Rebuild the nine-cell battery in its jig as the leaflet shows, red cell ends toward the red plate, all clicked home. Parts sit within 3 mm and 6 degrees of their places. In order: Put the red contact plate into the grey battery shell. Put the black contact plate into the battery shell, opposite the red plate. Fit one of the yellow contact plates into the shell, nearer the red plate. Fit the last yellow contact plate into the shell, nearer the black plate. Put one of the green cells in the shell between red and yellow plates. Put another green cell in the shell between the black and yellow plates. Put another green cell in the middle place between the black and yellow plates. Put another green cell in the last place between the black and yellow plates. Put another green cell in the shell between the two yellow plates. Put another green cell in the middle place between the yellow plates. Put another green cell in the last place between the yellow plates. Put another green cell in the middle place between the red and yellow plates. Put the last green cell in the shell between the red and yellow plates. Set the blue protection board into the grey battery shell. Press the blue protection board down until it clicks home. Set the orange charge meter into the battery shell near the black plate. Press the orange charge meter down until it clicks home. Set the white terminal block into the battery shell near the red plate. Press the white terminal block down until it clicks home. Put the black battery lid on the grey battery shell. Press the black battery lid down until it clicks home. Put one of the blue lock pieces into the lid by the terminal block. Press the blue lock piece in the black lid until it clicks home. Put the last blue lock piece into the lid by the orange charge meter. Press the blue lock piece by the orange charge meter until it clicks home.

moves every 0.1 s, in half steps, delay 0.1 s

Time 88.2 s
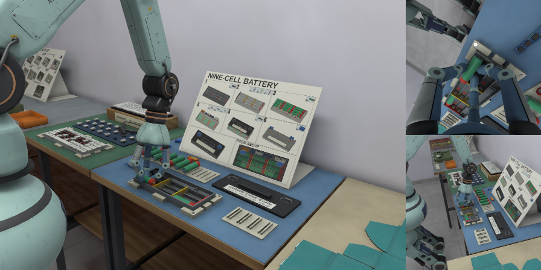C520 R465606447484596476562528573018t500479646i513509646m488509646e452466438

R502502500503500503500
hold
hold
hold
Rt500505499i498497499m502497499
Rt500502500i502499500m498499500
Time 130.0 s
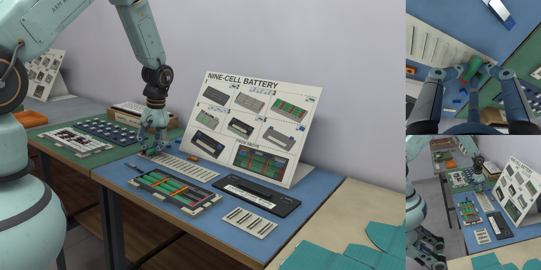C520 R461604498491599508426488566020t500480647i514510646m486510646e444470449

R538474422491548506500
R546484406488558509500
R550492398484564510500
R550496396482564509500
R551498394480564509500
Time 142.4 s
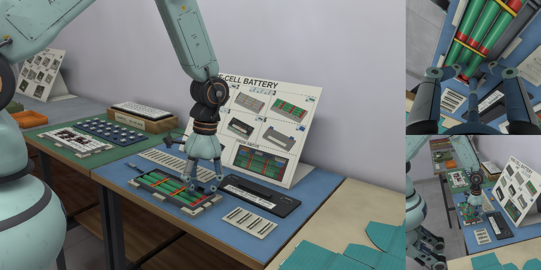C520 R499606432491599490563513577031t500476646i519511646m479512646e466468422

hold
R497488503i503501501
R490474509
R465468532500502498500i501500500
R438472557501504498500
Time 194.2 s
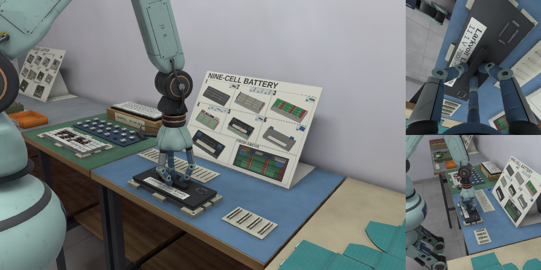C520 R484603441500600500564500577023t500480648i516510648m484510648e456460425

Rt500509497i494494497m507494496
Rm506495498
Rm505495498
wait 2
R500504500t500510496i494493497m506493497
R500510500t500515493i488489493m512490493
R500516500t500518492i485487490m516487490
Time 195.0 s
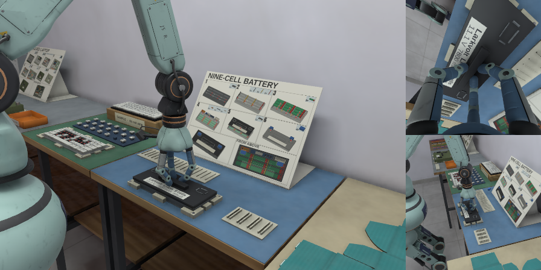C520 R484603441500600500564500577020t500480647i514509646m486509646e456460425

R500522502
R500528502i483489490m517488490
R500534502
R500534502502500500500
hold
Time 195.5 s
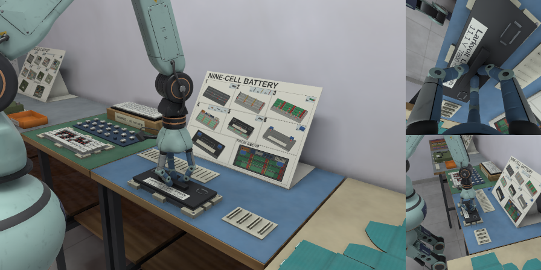C520 R483604441500600499564501577017t500482645i511511645m489510645e457461426

R501524504
R501516504
R501508504
R501502504
hold
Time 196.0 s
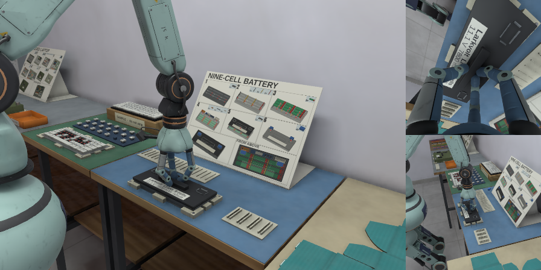C520 R484604441499600499564502577013t500481646i507510644m491510645e456461425

hold
Rt500513495i493492495m509491494
Rt500504498i498497498m503497498
Rt500499500i501500500m499500500
Rt500497500i503501500m497501500
Rt500495500i505502500m495502500
Rt500493500i511503501m489503501
R500502500t500493501i511502502m490502502
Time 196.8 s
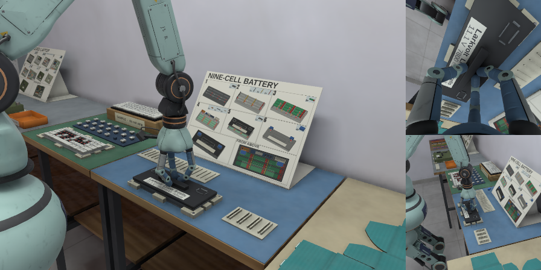C520 R484604441500600500564500577018t500479646i510511644m489511645e456461425

Rt500493501
Rt500494502i505500502m494500502
Rt500497501m496500501
Rt500505499i496496498m503496498
Rt500511496i489492494m511493494
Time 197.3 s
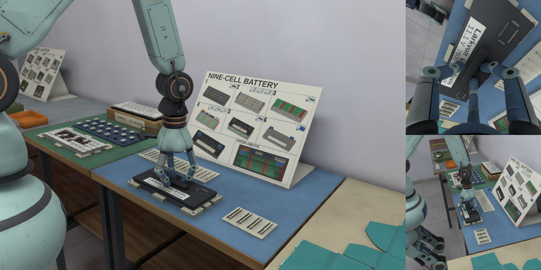C520 R484604441500600500564500577034t500472646i520513646m480512646e456460425

Rt500516494i483489491m517490491
Rt500499501i506503502m495503502
Rt500496503i511505505m489505505
Rt500495503i513506505m486506505
Ri507503502m493503502
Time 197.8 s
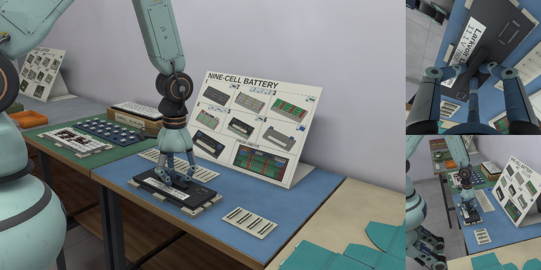C520 R484604441500600500564500577031t500476646i520512646m480512646e456460425

R500496500t500496502i505502502m495502502
R500480500
R498466515500506500500t500500499i500499500m500499500
R491462546500518500500t500502499i498499499m502499499
R485470578500532500500
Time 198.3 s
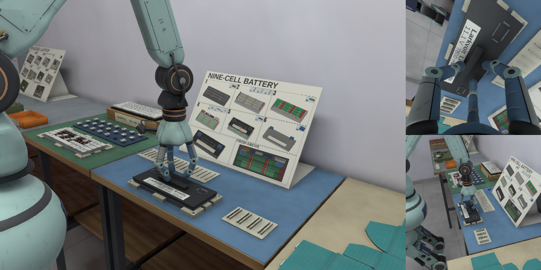C520 R483597446500600500569500573037t500474647i524513647m476513647e452457425

R482482608500546500500
R478492625500554500500i499500500
R476498632500556500500m501500500
R476500632502556500500
R476502632502556500500
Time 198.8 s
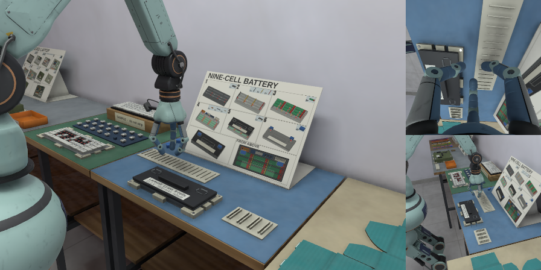C520 R477595475500600499593500537035t500475647i522513647m478513647e447460435

R476504632502556500500
R479510629502556500500
R482516622502556500500
R488526606502552500500
R494532580502542500500
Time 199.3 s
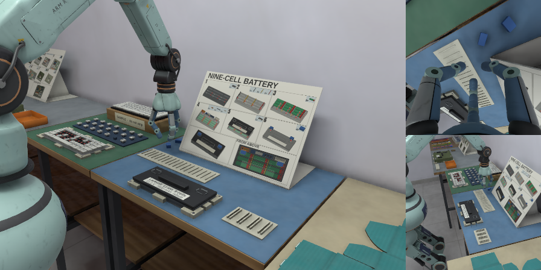C520 R471598512500600499598500481035t500475647i522513647m478513647e443477455

R501528551502530500500
R505520526502518500500
hold
hold
R502500500
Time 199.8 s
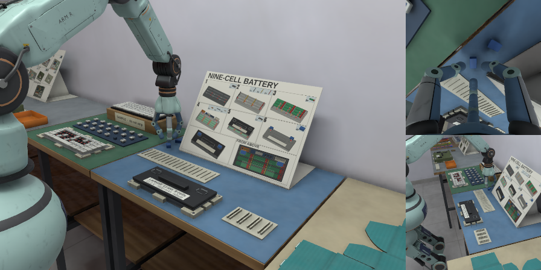C520 R471602519500600500594500467034t500475647i522513647m478513647e443483460

hold
R500504500t500503499i497498499m503498499
R500512500t500508497i491495496m509495496
R500520500500498500500t500504499i496498499m504498499
R500524498500496500500t500507497i491495496m509495496
R500524500500496500500t500497501i503502502m496502502
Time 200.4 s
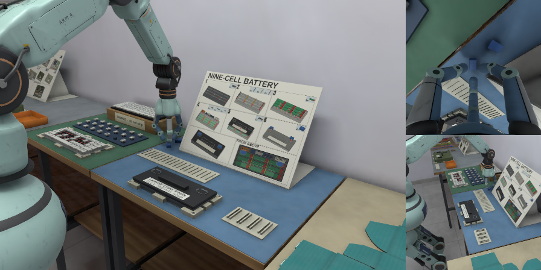C520 R471605519500600500595500468022t500480645i516510645m484510645e444486461

R500522500m496502502
R500518500t500495502
R500514500
R500508500
Ri502501501
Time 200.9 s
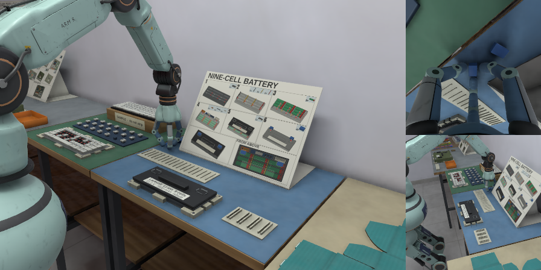C520 R471610520500600500595500469028t500478646i518511646m481511646e445488462

Rt500499501
hold
Rm499501501
R500508498t500509501i492495501m508495501
Rt500511500i491494500m510494500
Rt500507500i495497500m506496500
Rt500503498i495497497m505497497
R500506500t500504497i494496496
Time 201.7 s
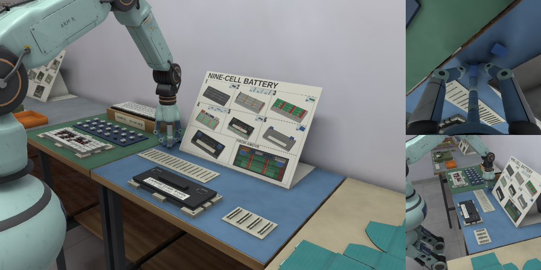C520 R471609519500600500595500469016t500484647i514509647m486508647e445488462

R500494500
R496476493500496500500i495496497
R491456480500490500500t500503499i497497498m502499499
R494450454500482500500
R507458422500476500500
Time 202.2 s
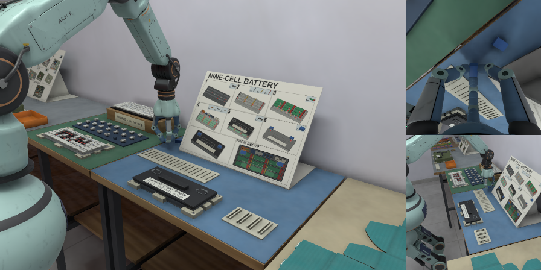C520 R470602514500600500597500476016t500484647i514508646m486508646e443479457

R523468397498474500500
R535478388498476500500
R542488384498476500500i496496498m503499499
R546494383498476500500t500504498i495496498
R548498382498478500500m504498498
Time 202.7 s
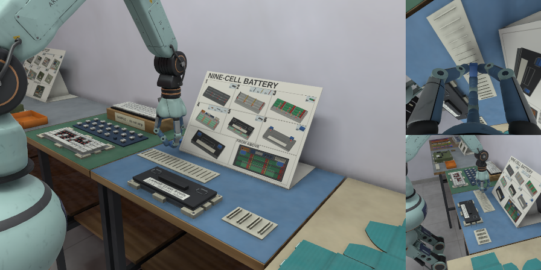C520 R480597484500600500600500500016t500484647i514508646m487508646e448466442

R546498383498478499500
R545500385498478499500
R545500385498478499500
R547502387500478498500
R549504384500478500500
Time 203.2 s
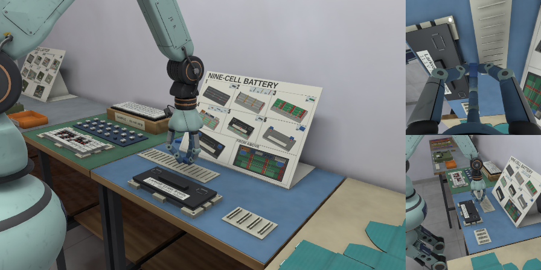C520 R492597455502600500598499518016t500484646i514508647m487508646e453461430

R544508392498480500500
R538516406498482499500
R527520429498486499500
R518522458498492499500
R508516482498496500500m502499499
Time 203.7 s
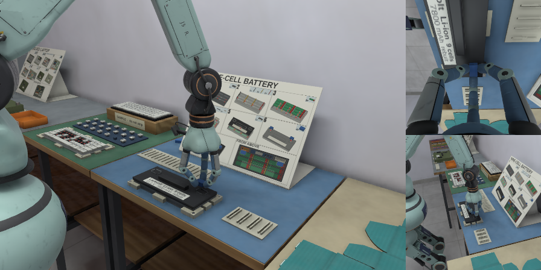C520 R502601430502600500594498534016t500484646i514508647m487508646e463462417

R503508495t500503499i496496498m501499500
hold
hold
R500502500502498500500m502499499
R500504500
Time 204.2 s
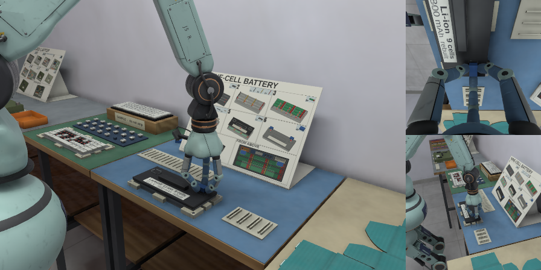C520 R503602429502600500593499536016t500484647i514508647m486508647e464463417

R501506498
R502506500
R500504500
hold
R500502500
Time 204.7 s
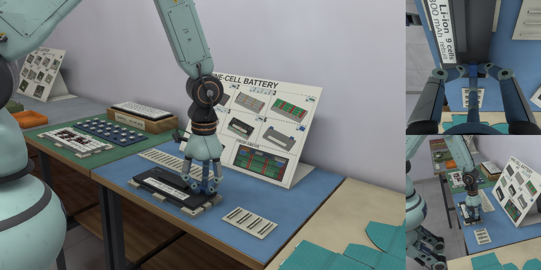C520 R503603429502600500593498536016t500484647i514508647m486508646e464463417

hold
hold
Rt500503499i497497498m501500500
Rt500501500i499499500
Rt500499500i501501500m499501500
Rt500497500i503502500m497502500
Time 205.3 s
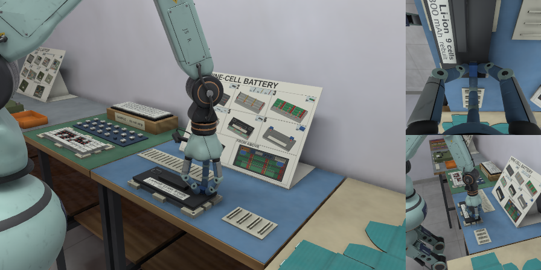C520 R503603429502600500593498536017t500483647i515509647m486508647e464463417

Rt500495500i505502500m495503500
Rt500493500i506503500m494503500
Rt500494500i504502500
Rt500495500
R500498500
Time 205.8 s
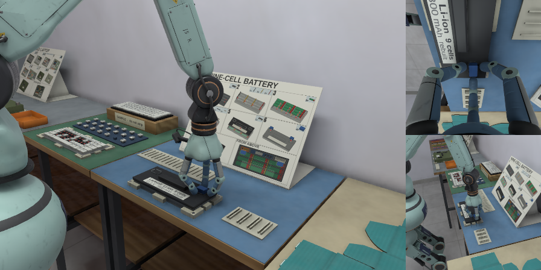C520 R503603429502600500593498536031t500476647i521511647m480511646e465463417

R500492500t500501500
R500484500
R500480500
R500480500
R500488500
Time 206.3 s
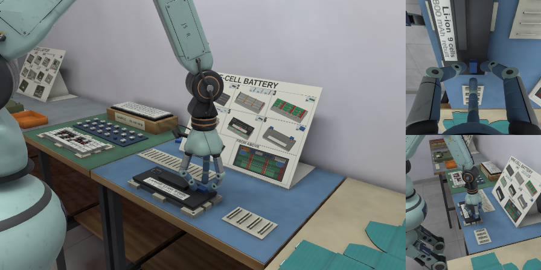C520 R503599429502600500593498536031t500477647i521512647m480512646e462461416

hold
hold
R500500500500494500500t500505500i495498500m504498500
R500500500500490500500
R498500500500480500500t500505500i495498500m504498500
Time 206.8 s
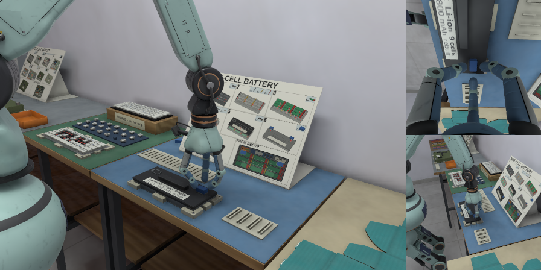C520 R503599429502600500592498538027t500479647i519511647m481511647e462460416

R497500503500468500500t500505500i495497500m504498500
R497500503500462500500t500505500i496497500m504498500
R497500503498460500500t500505500i495497500m504498500
R497500503498460500500t500505500i495497500m504497500
R499500502500464500500t500505500i495497500m504497500
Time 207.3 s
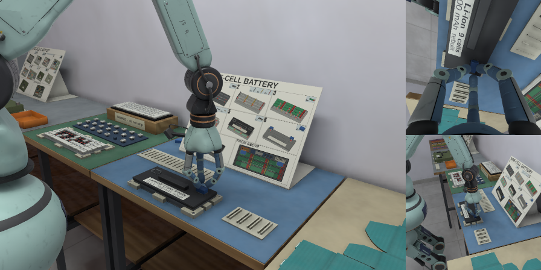C520 R502599430502600500575499566013t500486647i512507647m487508647e461460417

R498502500500476500500t500505500i495497500m504497500
R498502500500486500500t500505500i495497500m505498500
R498506500t500505500i495497500m505498500
R500510500t500504500m505498500
R500514500t500502499i497498498m502499499
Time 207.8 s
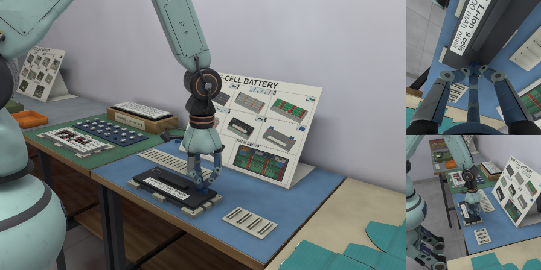C520 R502600430502600500564499577000t500493648i506504648m492505648e462461417

R500516500t500506497i493496496m506496496
R500522498m506497497
R500526498t500517491i480489487m519489488
R501530498t500527481i468482473m530483474
R501532498t500533476i463479464m535480465
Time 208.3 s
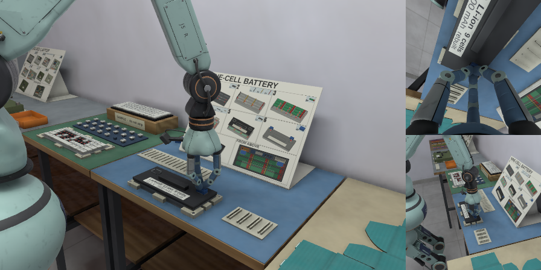C520 R501601430502600501564498577000t500493647i505503646m494503646e463461417

R502532500t500532476
Rt500531477i465480466m534481467
R502524501
R502516501
R502508501
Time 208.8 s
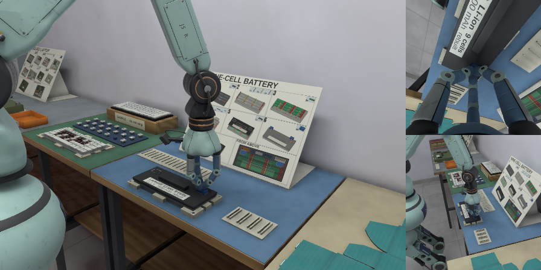C520 R501601430501600500564499577000t500494646i504503645m495502645e463462417

R502504501
R502502501500500500500
hold
hold
R500490506t500527480i468482470m531483471
R497478519t500511491i485491487m515492488
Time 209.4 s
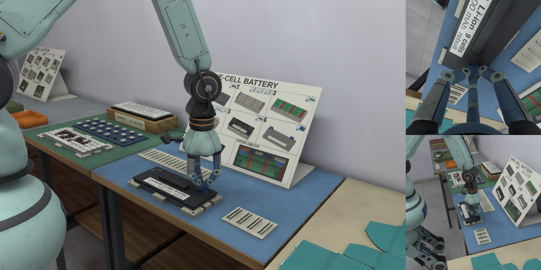C520 R501601430501600500564499577000t500494647i504503645m494502645e462462417

R485472553t500491499i507504499m494504499
R472476586t500484500i515509501m486509501
R464484610498502500500m487509502
R461492622498502499500
R460498626
